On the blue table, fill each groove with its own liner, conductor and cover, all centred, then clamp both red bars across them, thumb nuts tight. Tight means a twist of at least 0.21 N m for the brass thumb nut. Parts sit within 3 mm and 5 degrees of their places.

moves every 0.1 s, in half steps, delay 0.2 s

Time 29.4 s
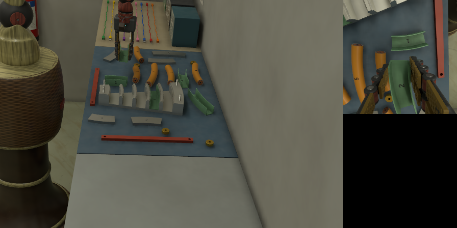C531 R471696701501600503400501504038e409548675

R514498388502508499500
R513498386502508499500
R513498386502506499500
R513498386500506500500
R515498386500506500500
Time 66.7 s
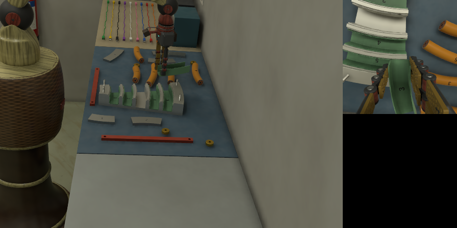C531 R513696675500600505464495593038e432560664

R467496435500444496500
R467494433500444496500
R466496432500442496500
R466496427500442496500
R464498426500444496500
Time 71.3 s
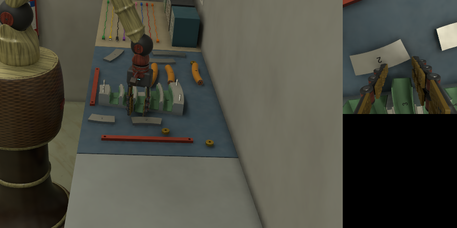C531 R494720625501600500402500518048e433566640

R508496555500488500500
R504496552499488498500
R502496535499490498500
R500498517500494500500
R500498500
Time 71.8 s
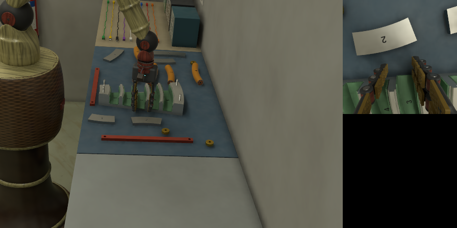C531 R497720636500600499401501510048e435567645

R498492490
R497466491
R496438495
R491426499502502499500
R487434499502504499500
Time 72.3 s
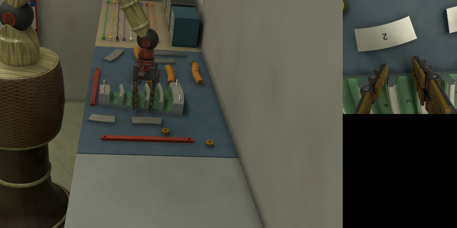C531 R497716636500600499400500508048e434566646

R489462500
R497484499
hold
hold
hold
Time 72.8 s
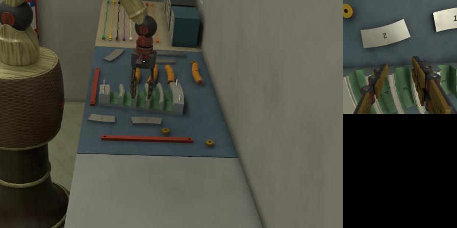C531 R496706636501600500401501510048e427559647

hold
R496496500
R496496500
R496496500
hold
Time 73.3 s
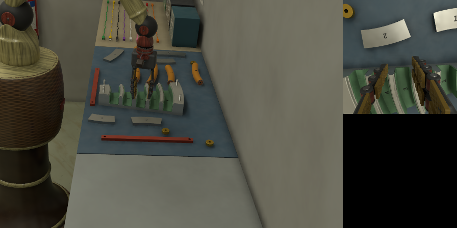C531 R496706635501600500401501510048e427559647

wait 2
R502474510
R508456527500498500500
R520456561500496500500
R528476588500496500500
R537490606500494500500
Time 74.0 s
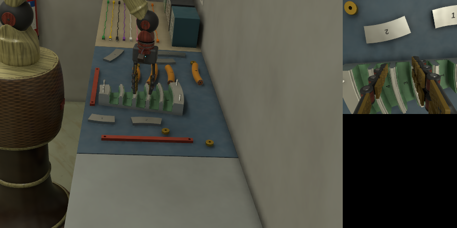C531 R497700639501600500400501509048e424557649

R540494609500494500500
R538498608501494502500
R537498606502494499500
R537498604502494499500
R537496604502492499500
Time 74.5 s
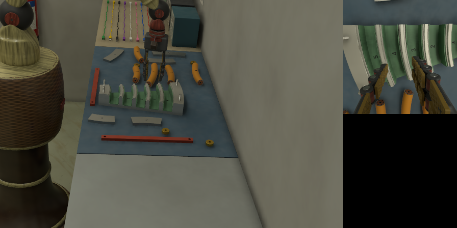C531 R507699666500600499400500505048e429558660

R537496606502492499500
R537498606504494499500
R537498606504494499500
R537498606502494499500
R537504606502494499500
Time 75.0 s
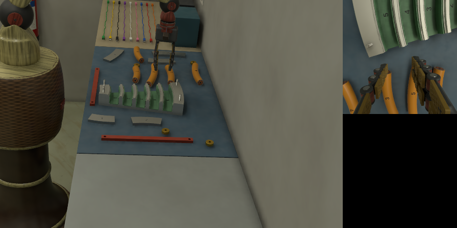C531 R516699693500600499400500499048e436564672

R535514600502494499500
R529532583
R522550564504496499500
R511556534
R503548514
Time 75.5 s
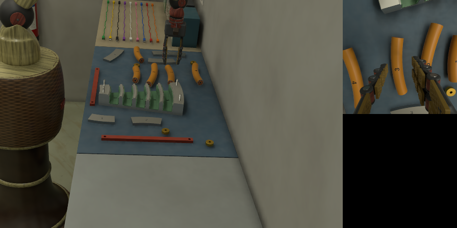C531 R525704718500600499400500495048e444574686

R499526498
hold
R499496496
R497498499500500500500
hold
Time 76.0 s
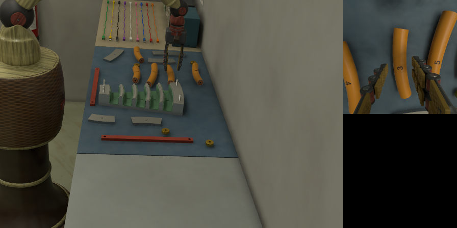C531 R527712721500600500400500493048e448580689

hold
R499516496
R497534497
R497548497
R500542500
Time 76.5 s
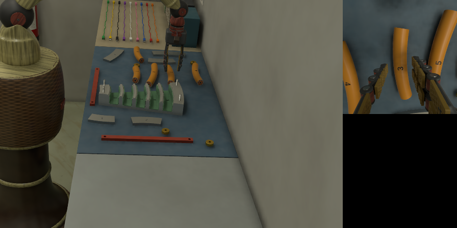C531 R527716721500600500400500493048e450583690

R497534499499500498500
R497522497
R497508497
hold
hold
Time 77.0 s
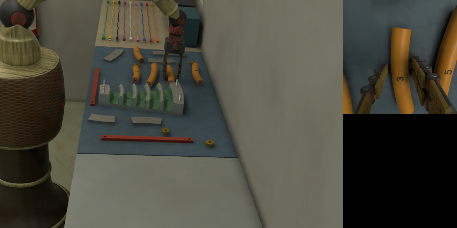C531 R527724721500600500400500493048e452587691

R497496499500500500474
hold
hold
hold
hold
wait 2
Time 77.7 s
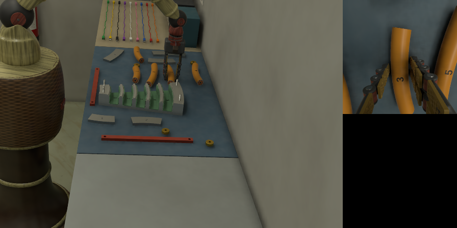C531 R527724721500600500400500493033e452587691

hold
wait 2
R499492498
R499466498
R499432496
R497394491
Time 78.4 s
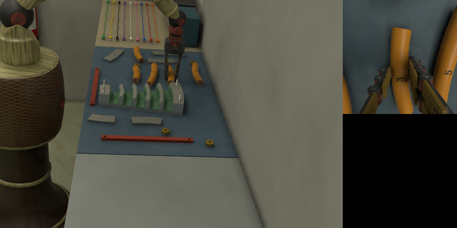C531 R527724721500600500400500493030e452587691

R489374476502504499500
R479388448500506500500
R471412421500508500500
R463448401501508502500
R460468393501508502500
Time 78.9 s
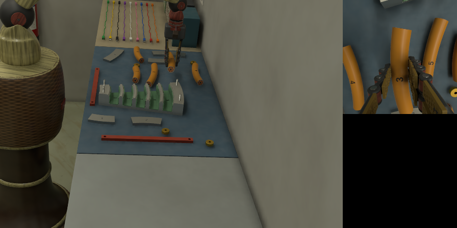C531 R525703717501600500400501495030e443573686

R456484388499508503500
R456490388498510501500
R456492386500510500500
R456490388500508500500
R456490386500508500500
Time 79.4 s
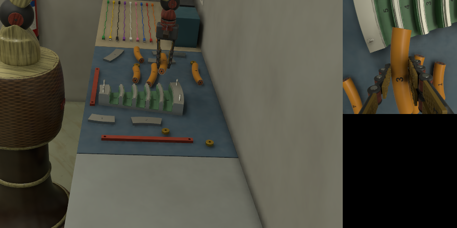C531 R515697690500600500400500503030e434563672

R456490386498510501500
R456492386498510501500
R456492388498508501500
R456494388500508500500
R458498392500506500500
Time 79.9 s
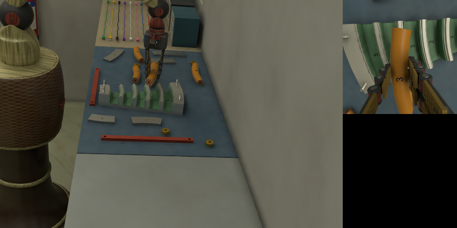C531 R504697662501600500401501511030e426557659

R463514405500504500500
R471530428498504501500
R483540459
R494536485
R497520499
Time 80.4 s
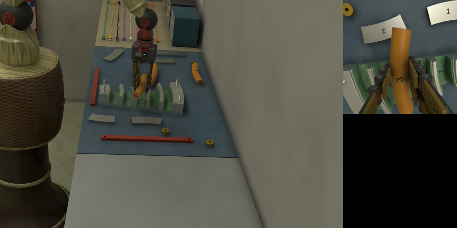C531 R495701637501600500401501515030e423556648

Re520504497
hold
hold
R498494501
R500502500502498499500
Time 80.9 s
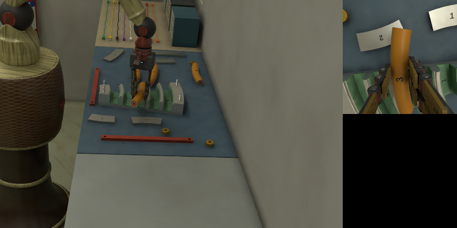C531 R494707635500600499401500516030e426558647

R498514501
R498526501502498499500
R498532501500498500500
R499534503
R497534503
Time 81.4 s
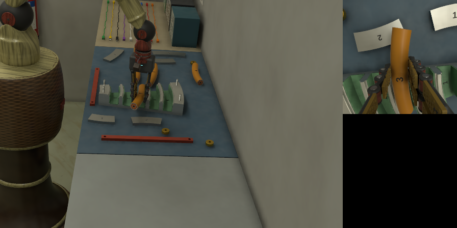C531 R494711636500600500401500515030e429560647

R499526503504500499500
R498516501506500498500
R497510499506498498510
R497502497
hold
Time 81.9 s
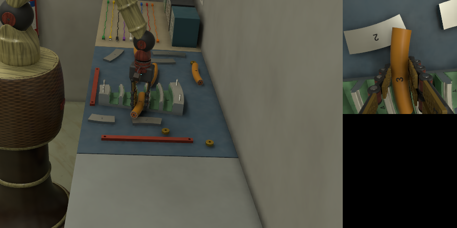C531 R494721636501600501401500514030e434566646

hold
hold
hold
R496498489500504500500
R493498469500512500500
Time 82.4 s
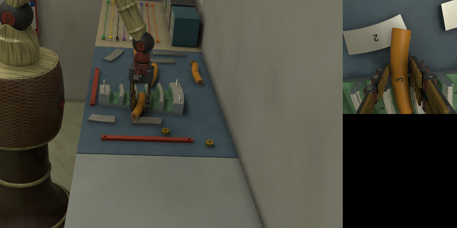C531 R494721636501600502401501513041e435566645

R492498462501514502480
hold
R498498494500502500500
hold
hold
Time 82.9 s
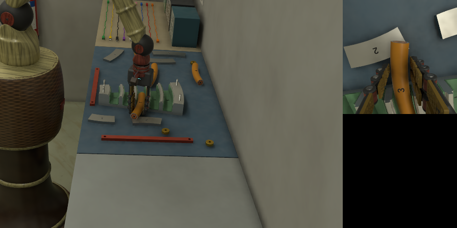C531 R494721630500600503402500520041e435567642

hold
R497496499
hold
R497492499
R498486501
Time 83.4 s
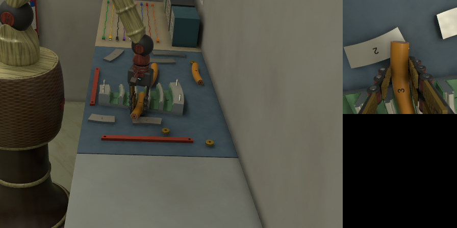C531 R494721631501600503402500520032e434567642

R500482504
R502484510501496497500
R502488516
R503486518502494499500
R503486518
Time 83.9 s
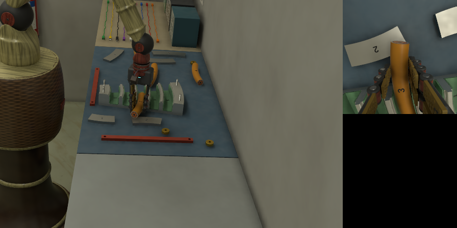C531 R494720632501600502402500519032e434566643

R502488516502494499500
R500496513502496499500
R500500506498498501500
R501508502494500500510
R500506500494500500508
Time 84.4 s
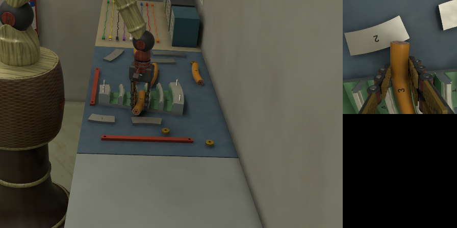C531 R495720636501600502401501515032e434565645

hold
hold
hold
hold
hold
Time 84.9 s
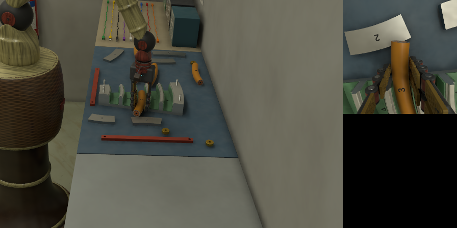C531 R495721636500600499401500515040e435566646

hold
hold
hold
R497498499
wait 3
R490488461500512500500
R480480422500522500500
R472480397502520499500
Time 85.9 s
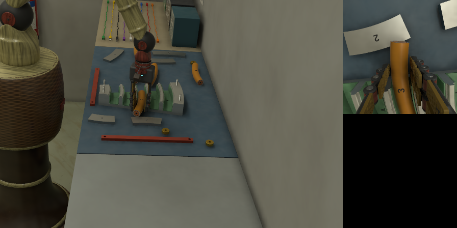C531 R495721636500600499401500515040e435566646

R474490403502512499500
R497496439500506500500
R519498482
R524496512
R512498521498498501500
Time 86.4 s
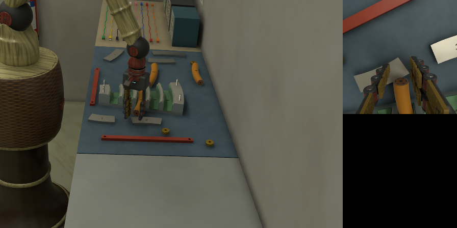C531 R491719616501600501404500528040e431565636

R505496519497496499500
R503496518499494498500
R503496520500494500500
R503498520500494500500
R505498519500496500500
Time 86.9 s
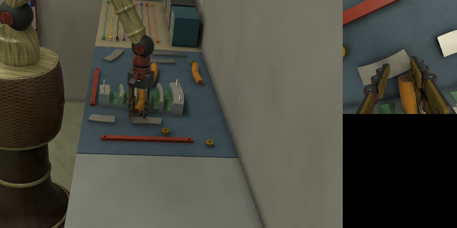C531 R494719620501600500403501525040e433566638

R503498520500496500500
R503496520500494500500
R503496520
R503498520502494499500
R503498520502494499500
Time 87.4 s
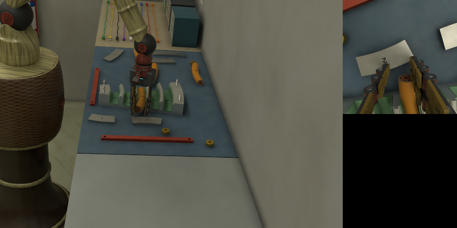C531 R496719625500600499402500520040e434566640

R503496520500494500500
R501496521499496498500
R501496521499496498500
R501496519502496499500
R502498516500496500500
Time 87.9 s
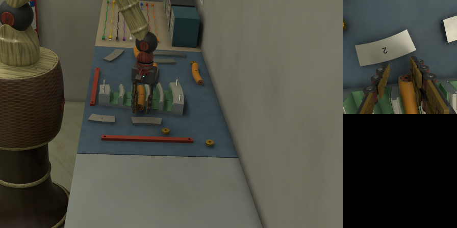C531 R497719630501600499401501515040e435566643

R502498512500496500500
R499498503
R497492493
R495468491
R492442495
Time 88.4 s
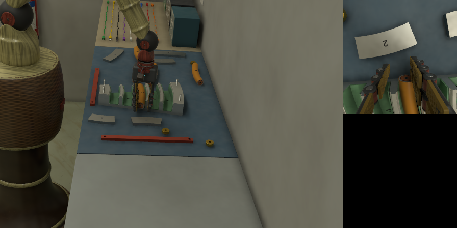C531 R497719632500600499401500512040e435566644

R483432500500502500500
R475442503500504500500
R484466502
hold
hold
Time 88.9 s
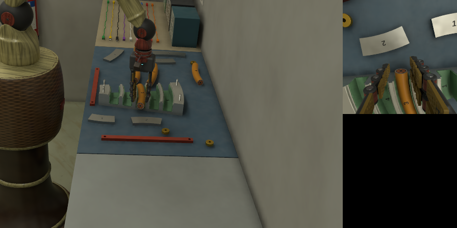C531 R494706632501600499401501514040e427559645

R499498498
hold
R496484506500500500507
R500464517
R506454545
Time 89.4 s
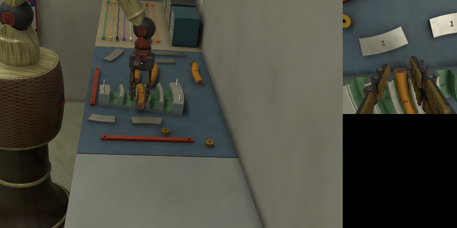C531 R494706632501600499401501514040e426558645

R510466578500498500500
R511484605
R515494614501496502500
R515496614
R514498612
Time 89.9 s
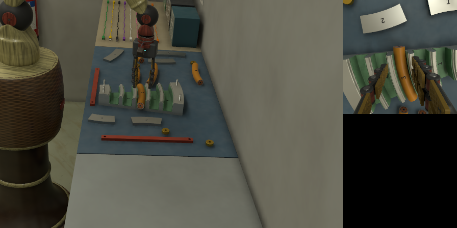C531 R496699649501600499401501513047e423555653

R513498610504498499500
R513496610504496499500
R514496612502496499500
R514498612503496501500
R514498612
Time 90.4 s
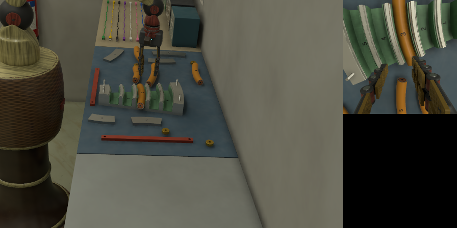C531 R500699678500600499401501510047e425557665

R513498610502498499500
R513500610502498499500
R515508610502496499500
R514524600
R508544580
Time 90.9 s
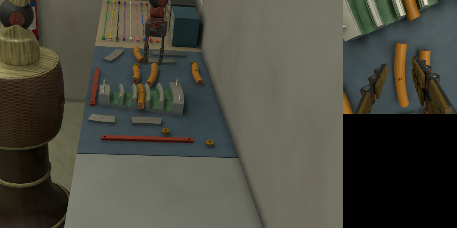C531 R504699707500600499400500508047e429561678

R504556552
R503554525
R500538504
R497516497
R497500497
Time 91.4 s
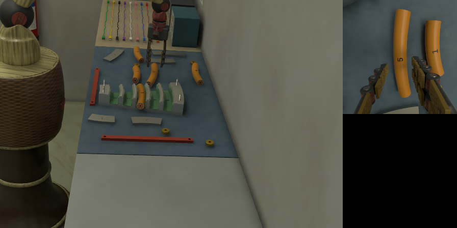C531 R507711722500600499400500507047e436570689

hold
hold
hold
hold
R501496497
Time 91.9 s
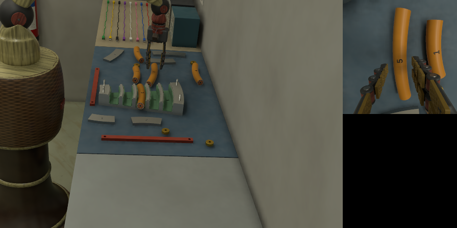C531 R506713722500600500400500507047e437571689

hold
hold
R499496496
hold
hold
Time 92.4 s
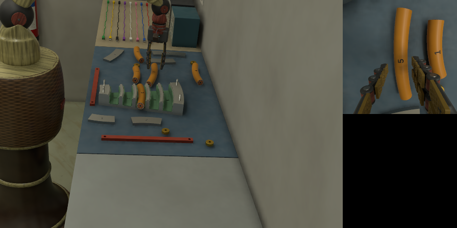C531 R507713722500600500400500507047e438571689

R496514500500498500500
R494532500
R494546500
R497542499
R497532497
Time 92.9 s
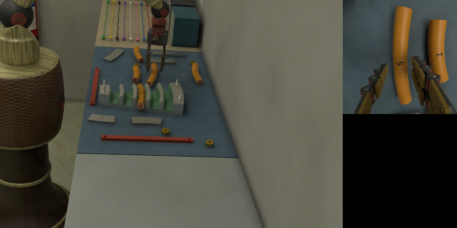C531 R507717722500600500400500506047e439573690

R497522497
R497510497
hold
hold
R497496499502500499474
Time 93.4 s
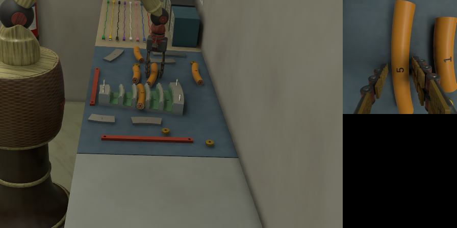C531 R507724722500600500400500506047e442578692

hold
hold
hold
hold
hold
hold
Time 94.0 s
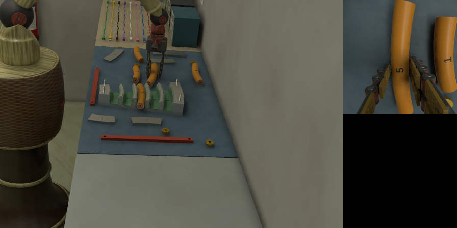C531 R506724722500600500400500506033e442578691

hold
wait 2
R499490498
R499468498
R499440498500498500500
R502404495499492498500
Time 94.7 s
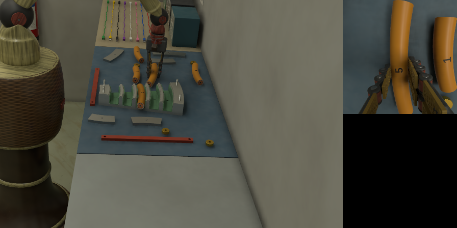C531 R506724722500600500400500506030e442578691

R502384489500486500500
R510388469500478500500
R518406446500472500500
R528438421500470500500
R533462406500470500500
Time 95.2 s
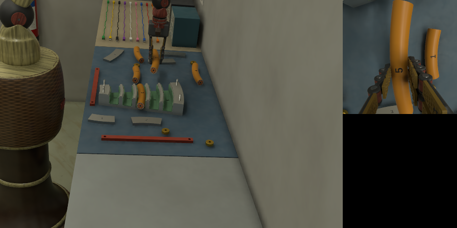C531 R508701716500600500400500492030e433565684

R533484400498472501500
R533498405498474501500
R523516425497484499500
R515532448499492498500
R505536473
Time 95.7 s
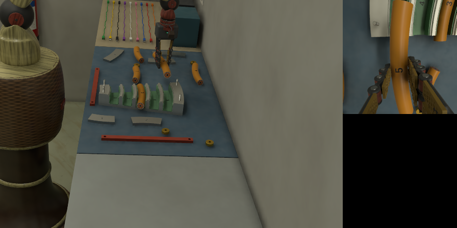C531 R516699695499600500405499470030e435564675

R501530491
R497514499
hold
hold
hold
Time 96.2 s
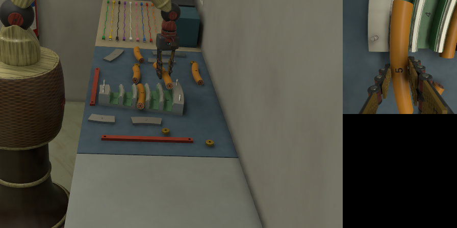C531 R517708691500600500405500468030e440569673

hold
R499504498500502500500
R499516498500504500500
R497530497
R498532494
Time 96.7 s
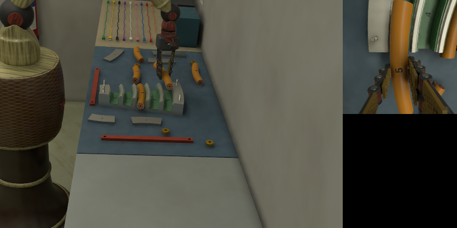C531 R517709690500600500405500469030e441569673

R498532494
R500528496497500499500
R497522499486500497500
R496520501476500492510
R495508504480500492500
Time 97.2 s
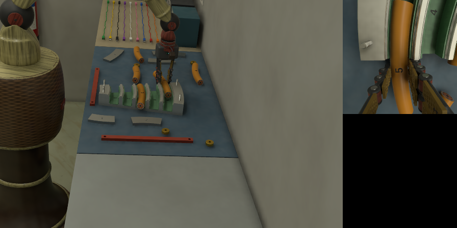C531 R518720690500600499405500470030e445574674

hold
hold
hold
hold
R494498502
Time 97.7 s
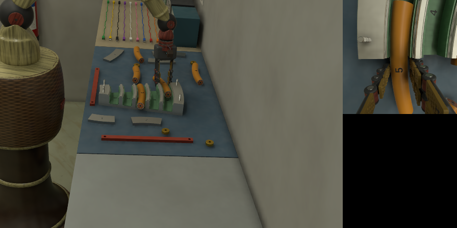C531 R518722690504599488404500470040e446577679

R489500521499494503500
R484500538499488503500
R488500532
R494498513500494500500
hold
